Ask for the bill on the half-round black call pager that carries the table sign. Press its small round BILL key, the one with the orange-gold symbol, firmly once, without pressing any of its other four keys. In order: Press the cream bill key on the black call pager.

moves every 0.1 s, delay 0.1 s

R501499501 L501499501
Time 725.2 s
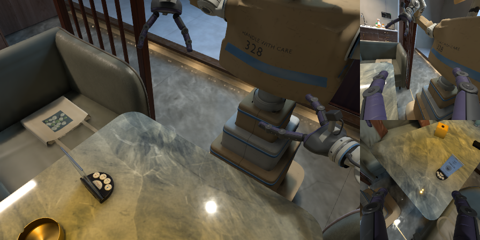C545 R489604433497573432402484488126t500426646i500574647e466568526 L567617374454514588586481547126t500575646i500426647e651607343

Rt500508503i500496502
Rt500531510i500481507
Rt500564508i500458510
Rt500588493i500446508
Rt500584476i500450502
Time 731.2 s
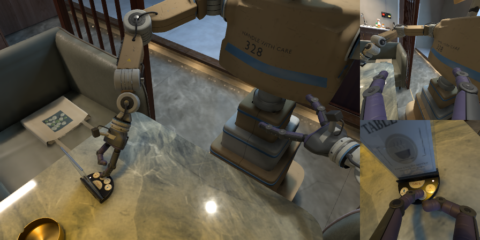C545 R440680371465568436434531569000t500500645i500511609e465606467 L568617374454514588586481547126t500575646i500426647e651607343

R500493502t500500501
R501485502
R502477505t500500501
R505473509
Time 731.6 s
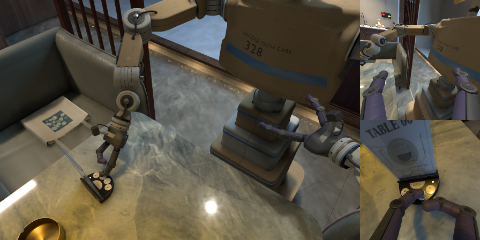C545 R440677371465568436434531569000t500500646i500511609e464605468 L567617374454513588586481547126t500575646i500426647e651607343

R509472518
R514472526e489480524
R517476532t500500499
R519481534
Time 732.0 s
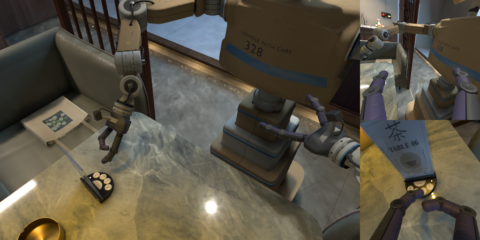C545 R443667378465568436434531568000t500500647i500511609e461598476 L568617374455513588586481547126t500575646i500426647e651607343

R516486530
R512491523
R507495513
hold
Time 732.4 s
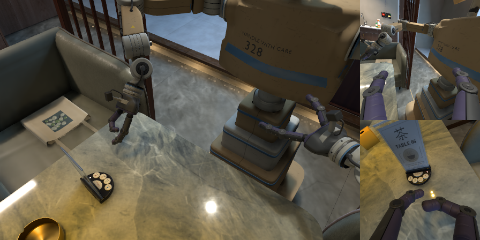C545 R450661390465568436434531568000t500500646i500511609e458594486 L568617374454513588586481547126t500575646i500426647e651607343

hold
hold
hold
Rt500489504i500503511
Rt500465508i500520531
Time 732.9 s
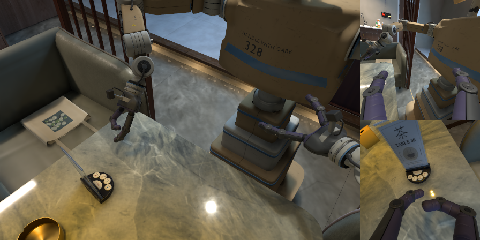C545 R450660391465569436434531569000t500500646i500511609e457593487 L567617374455514588586481547126t500575646i500426647e651607343

Rt500443504i500546537
Rt500443498i500556526
Rt500457493i500541510
Rt500478494i500523499
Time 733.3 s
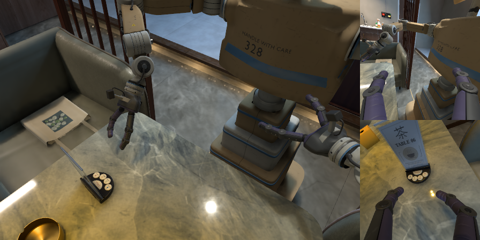C545 R450660391465569436434531569086t500448652i500551647e457593487 L567617374454514588586481547126t500575646i500426647e651607343

hold
Ri500504499
hold
hold
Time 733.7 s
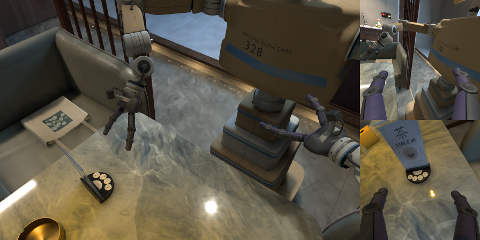C545 R450660391465569436434531569126t500426646i500573647e457593487 L567617374454514588586481547126t500575646i500426647e651607343

hold
hold
hold
hold
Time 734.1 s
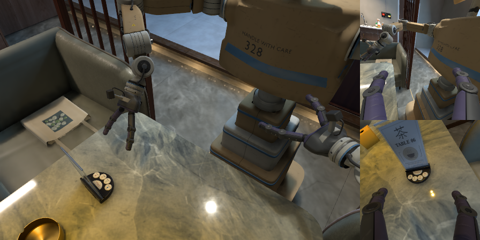C545 R450660391465569436434531569126t500425646i500574647e457593487 L567617374454514588586481547126t500575646i500426647e651607343

hold
hold
hold
hold
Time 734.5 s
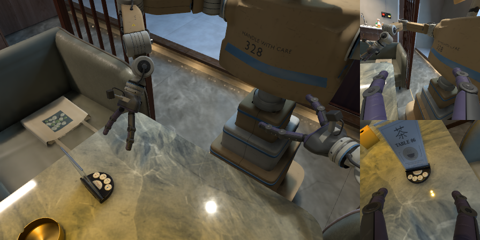C545 R450660391465569436434531569126t500425646i500574647e457593487 L567617374454514588586481547126t500575646i500426647e651607343

done
